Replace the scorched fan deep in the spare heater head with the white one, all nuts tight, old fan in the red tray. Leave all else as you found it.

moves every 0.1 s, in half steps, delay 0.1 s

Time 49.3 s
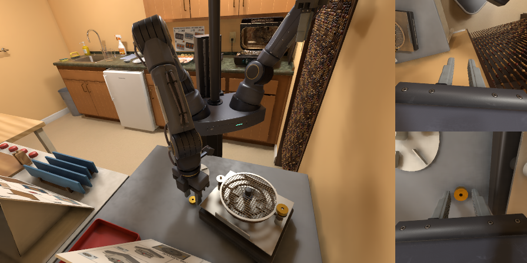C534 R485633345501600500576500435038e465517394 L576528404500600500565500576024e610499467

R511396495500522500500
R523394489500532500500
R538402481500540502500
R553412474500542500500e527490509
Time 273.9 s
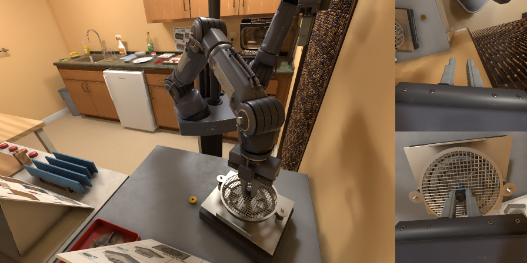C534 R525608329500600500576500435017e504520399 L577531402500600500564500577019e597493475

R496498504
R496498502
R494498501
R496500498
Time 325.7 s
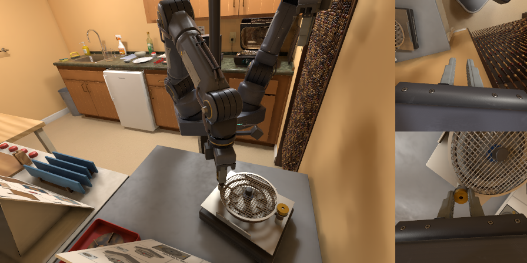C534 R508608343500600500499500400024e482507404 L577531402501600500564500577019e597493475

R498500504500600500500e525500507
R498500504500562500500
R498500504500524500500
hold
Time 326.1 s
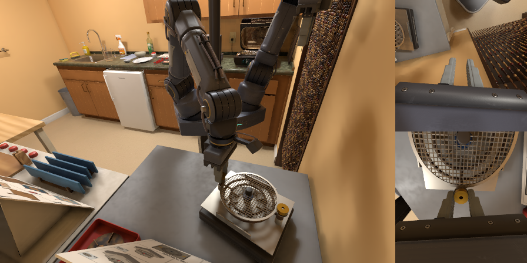C534 R508608343500600499445500417024e487507406 L577531402500600500564500577019e597493475

hold
R498500504500498500510
hold
hold
hold
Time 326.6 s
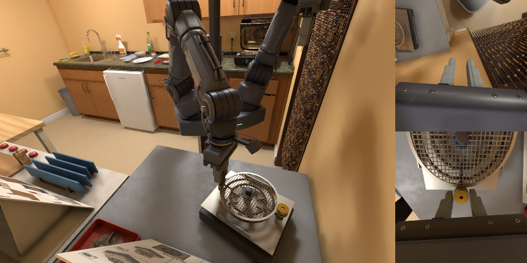C534 R508608343500600500444500417034e487507406 L577531402500600500564500577019e597493475

R500498502500492500500
R500498502500458500500
R500498500500422500500
R498498500500398500500
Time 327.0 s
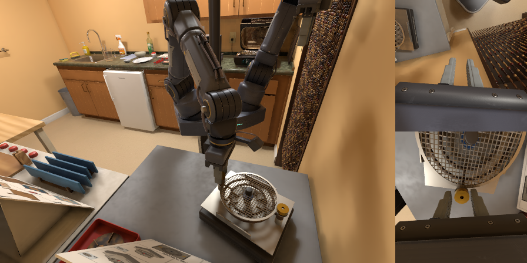C534 R508608343500600500461500408034e486507406 L577531402500600500564500577019e597493475

R498498502500388500500
R500498502500384500500
R500498502500384500500
R500498500500384500500
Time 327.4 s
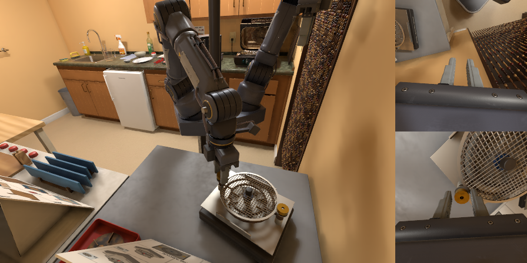C534 R508608343500600500540500408034e479508404 L577531402500600500564500577019e597493475

R498498502500386500500
R498498502500384500500
R498498502500384500500
R500500502500384500500
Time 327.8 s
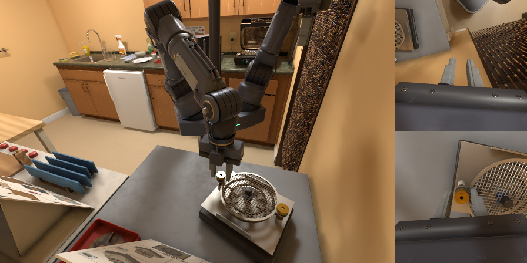C534 R508608343500600500595500468034e473509401 L577531402500600500564500577019e597493475

R500500502498386500500
R500500502500384500500
R498498502500388500500
R498498502500384500500e470518485
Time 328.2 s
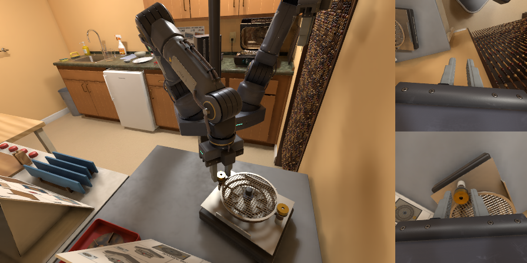C534 R508608343500600500587500549034e468511399 L577531402500600500564500577019e597493475

R500498502498386500500
R500498502498386500500
R500498502500384502500
R498498502500384502500
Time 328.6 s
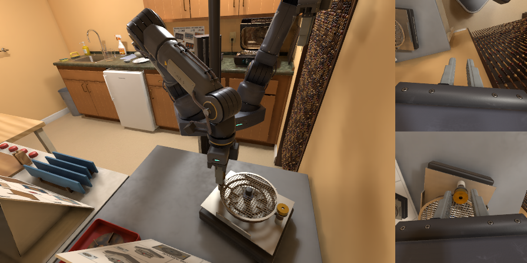C534 R508607343500600500524500597034e462514397 L577531402500600500564500577019e597493475

R498500502500384500500
R500500502500386500500
R500500502500386500500
R500498502500384500500
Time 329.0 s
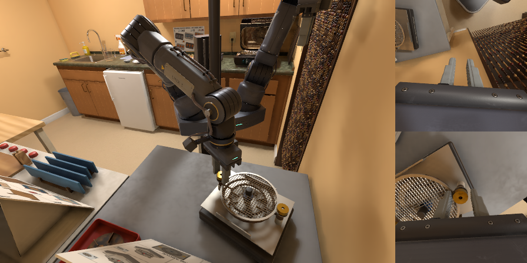C534 R508608343500600500443500582034e457518395 L577531402500600500564500577019e597493475

R498498502500388500500e476524487
R500498502498390500500
R500500502498402500500
R500498502500438500500
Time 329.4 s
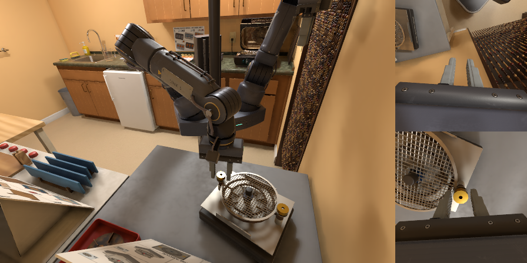C534 R508607343500600500401500516034e453522392 L577531402500600500564500577019e597493475

hold
hold
R500500502500500500466
hold
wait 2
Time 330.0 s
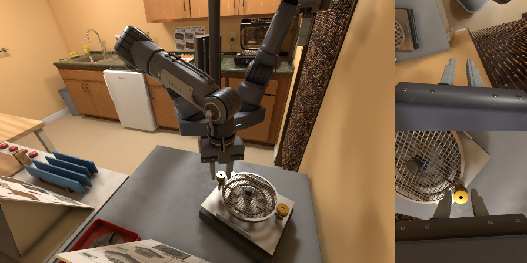C534 R508608343500600500400500497034e452523392 L577531402501600500564500577019e597493475

hold
R498498502
R498498502500508500500
R498498502500542500500
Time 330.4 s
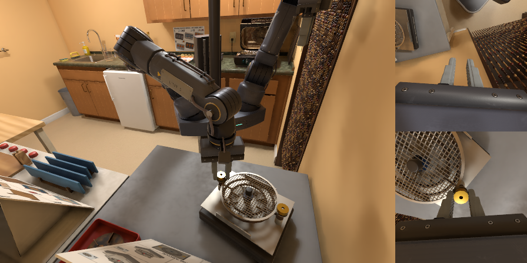C534 R508608343500600500400500497025e452523392 L577531402501600500564500577019e597493475

R498498502500578500500
R498498502500602500500
R498498502500612500500
R498498502500614500500
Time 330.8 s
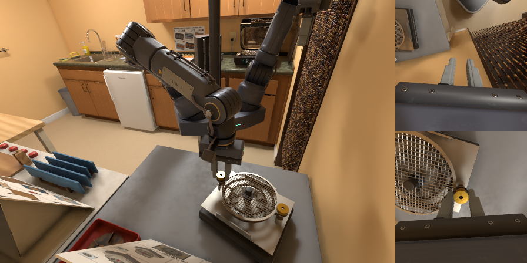C534 R508608343500600500410500544025e454521393 L577531402501600500564500577019e597493475

R498498502500614500500
R498498502500616500500e517486508
R498498502500616500500
R498498502500614500500
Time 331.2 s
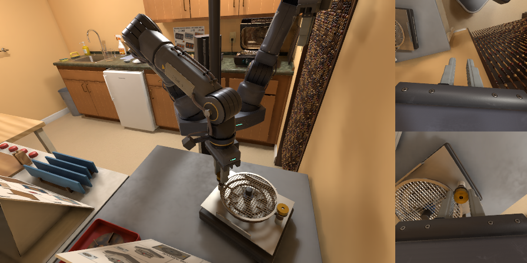C534 R508608343500600500472500596025e458517395 L577531402501600500564500577019e597493475

R498498502500614500500
R498498504500614500500
R498498504500616500500
R498498504500616500500
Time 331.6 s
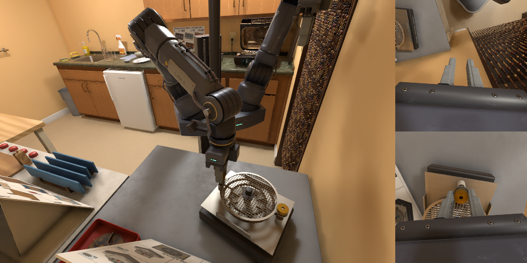C534 R508608343500600499552500585025e463514397 L577531402501600500564500577019e597493475

R498498504502614500500
R498498504502616500500
R498498504500614500500
R498498504500614500500
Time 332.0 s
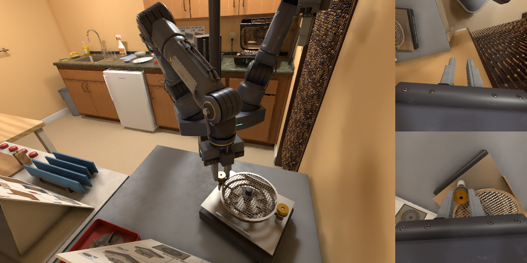C534 R508608343500600500598500518025e469511400 L577531402501600500564500577019e597493475

R498498504500614500500e523494507
R498498504500616500500
R498498504500614500500
R498498504500618500500
